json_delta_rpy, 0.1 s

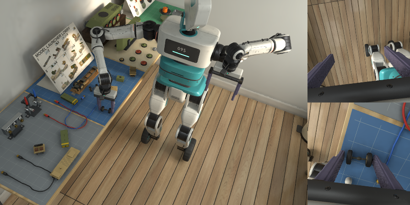R 425 -335 804, 0 0 -100, 17 -99 0, 72. L 339 281 1184, 0 0 -100, 0 -100 0, 128. Base. Camera 1437 310 2191, -64 -22 -74, -41 91 9

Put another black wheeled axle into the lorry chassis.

{"right": {"grip": 0.44}}
